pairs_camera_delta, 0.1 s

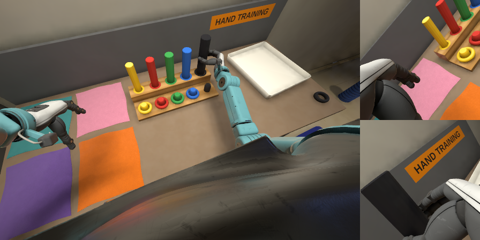R 118 -319 687, -75 -46 47, 64 -67 37, 38, tips 15 20 124, 21 72 125, 4 73 126. L -315 22 419, 0 49 87, 12 87 -48, 96, tips 15 12 123, 21 -106 124, 4 -106 125. Base. Head -22 61. Camera 1409, 0 -49 -87

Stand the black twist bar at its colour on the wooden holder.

R: position x=+0 y=+3 z=+4 grip=-15 thumb thumb_x=+3 thumb_y=+31 thumb_z=-9 index index_x=+0 index_y=-21 index_z=-6 middle middle_x=+0 middle_y=-12 middle_z=-4 | L: position x=+0 y=+0 z=+0 index index_x=+0 index_y=+0 index_z=+0
